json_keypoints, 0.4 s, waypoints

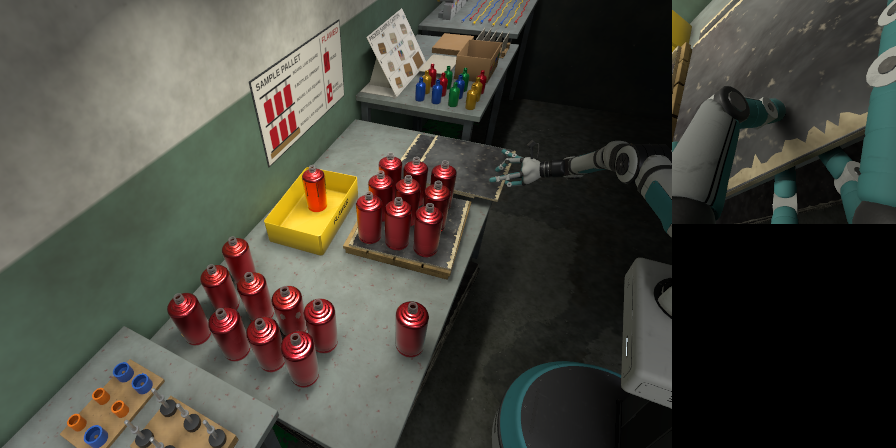R 545 -635 47, 94 -1 -35, -35 0 -94, 14, tips 0 -12 144, 100 -33 140, 8 14 147, -8 14 147, -97 -32 142. Base. Camera 443 770 1040, 38 -62 -69, -88 -46 -8
{"arm": {"points": [432.9, -634.6, 88.2, 551.3, -635.4, 62.4, 539.5, -635.4, 30.7], "thumb": [0.0, -11.9, 144.0], "index": [100.5, -32.6, 139.7], "middle": [7.7, 14.2, 147.0], "ring": [-8.3, 14.4, 146.7], "little": [-97.2, -31.6, 141.7]}, "base": [0.0, 0.0, 0.000]}

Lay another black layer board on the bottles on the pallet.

{"arm": {"points": [449.3, -634.4, 83.8, 570.9, -635.2, 69.7, 555.7, -635.0, 23.4], "thumb": [0.0, -21.2, 146.1], "index": [109.0, -35.6, 133.1], "middle": [13.1, 19.1, 146.0], "ring": [-12.7, 18.7, 146.1], "little": [-111.0, -36.5, 130.9]}}
